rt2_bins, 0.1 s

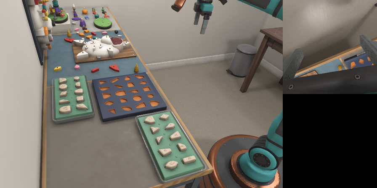R 410 -426 280, 0 0 -100, 0 100 0, 110. Base. Camera 799 586 673, -9 -77 -64, -100 7 6

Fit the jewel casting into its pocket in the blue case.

0 129 127 127 128 128 128 0 142 115 136
